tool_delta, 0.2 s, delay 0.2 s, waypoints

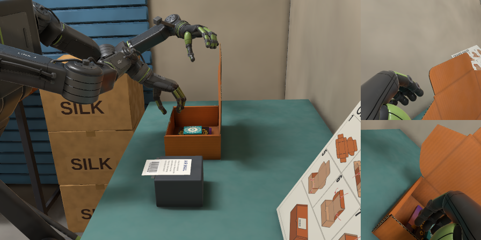R -52 428 1154, 15 99 0, 99 -15 7, 31, tips 15 24 124, 21 70 126, 4 70 125, -12 71 122, -28 73 109. L 57 265 1275, 17 71 -69, -65 61 46, 70, tips 15 -4 125, 21 -89 125, 4 -90 125, -12 -89 121, -27 -92 108. Base. Camera 1297, -2 38 93, 100 5 0

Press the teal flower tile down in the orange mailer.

R502497523502501502501t500500500i500500500m500500501r500500500l500500500 L473467513509511513501t500500500i500500500m500500500r500500500l500500500 B500500500
